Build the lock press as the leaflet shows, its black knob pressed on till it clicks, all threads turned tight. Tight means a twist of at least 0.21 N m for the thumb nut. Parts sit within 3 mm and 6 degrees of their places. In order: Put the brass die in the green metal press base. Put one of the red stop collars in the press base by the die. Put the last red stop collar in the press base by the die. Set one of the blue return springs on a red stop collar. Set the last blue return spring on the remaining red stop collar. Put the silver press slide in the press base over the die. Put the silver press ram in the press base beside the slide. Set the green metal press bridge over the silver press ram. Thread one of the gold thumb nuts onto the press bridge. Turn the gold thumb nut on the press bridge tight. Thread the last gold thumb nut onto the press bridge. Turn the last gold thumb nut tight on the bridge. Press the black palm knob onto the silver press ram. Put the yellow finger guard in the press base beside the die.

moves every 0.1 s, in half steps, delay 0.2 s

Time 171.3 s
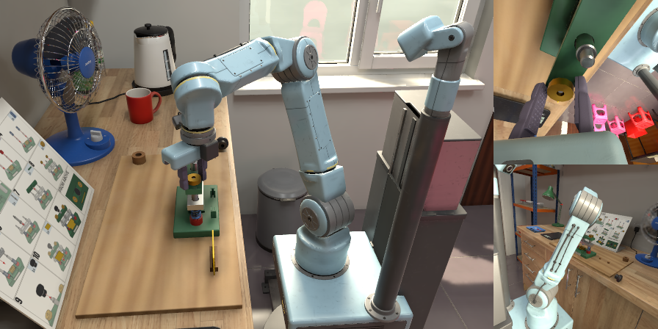C533 R477634437500600500564500577037e529590499

R489500498500422500500
R494500499500466500500
hold
hold
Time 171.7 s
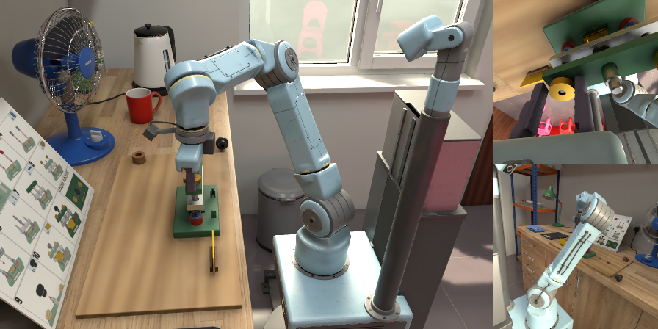C533 R475634437500600500505500600037e519596504

R500500500500508500486
R506500498500542500500
R510500497500578500500
R512500496500596500500
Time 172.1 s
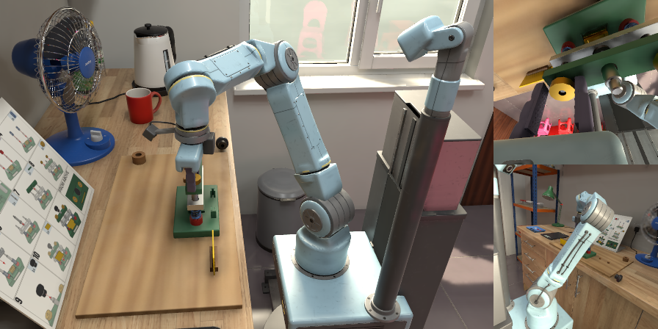C533 R475634437500600500511500599033e519596504

R511500494499598498500
R510500493500598500500
R508500491500600500490
R507502490500600500500
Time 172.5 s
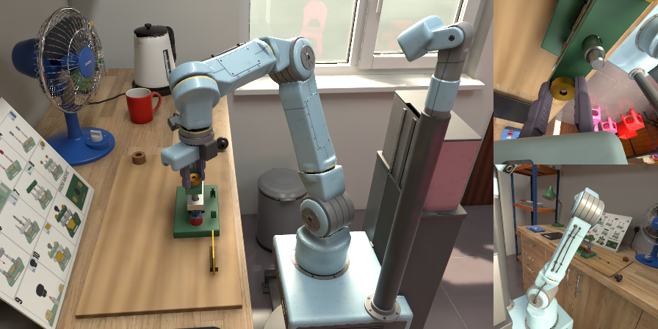C533 R477634436500600499573500568028e528591499

R504502489500598500500
R502502489502598499500e550484430
R500502487502600499500e550486423
R496502488500598500500e541490424
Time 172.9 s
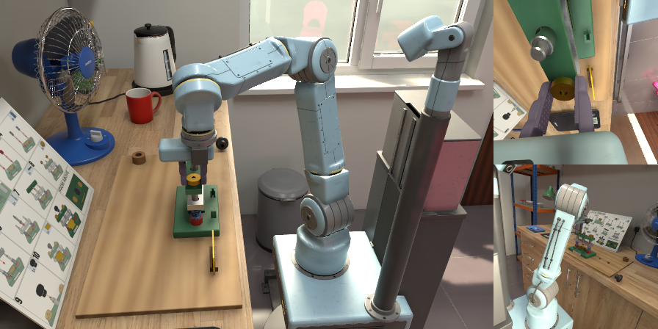C533 R478634434500600499600500500028e538587489

R494502489500594500500
R494502492500578500500
R495502494500558500500
R495502496500548500500
